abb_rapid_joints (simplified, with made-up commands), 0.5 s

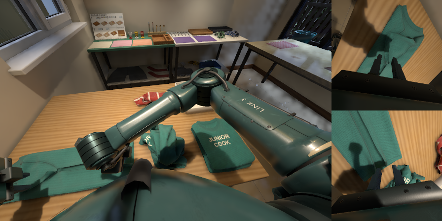R joints 85 -8 -102 106 -120 91 36, 328 108 882, 40 0 -92, 90 -17 39, 31. L joints 89 107 -109 141 57 -71 -27, 282 411 884, 27 16 -95, 88 35 31, 28. Torso joints 382. Base. Head -10 46. Camera 109 -14 1311, 68 -12 -72, -17 -99 0
T_ROB_R: MoveAbsJ [84.6,-7.6,-102.1,106.4,-119.7,91.0,36.3], v10, fine, tool0;
T_ROB_R: g_MoveTo 31.0;
T_ROB_L: MoveAbsJ [88.8,107.0,-108.6,140.9,56.8,-70.6,-27.4], v10, fine, tool0;
T_ROB_L: g_MoveTo 28.3;
Set_torso [382.2];
Set_base [0.0,0.0,0.0];
Set_head [-9.9,46.1];

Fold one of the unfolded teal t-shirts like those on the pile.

T_ROB_R: MoveAbsJ [84.6,-7.2,-100.8,106.5,-118.0,91.5,36.5], v20, fine, tool0;
T_ROB_L: MoveAbsJ [89.1,106.4,-107.0,140.8,59.7,-72.8,-28.6], v20, fine, tool0;
Set_base [-0.2,0.0,0.0];
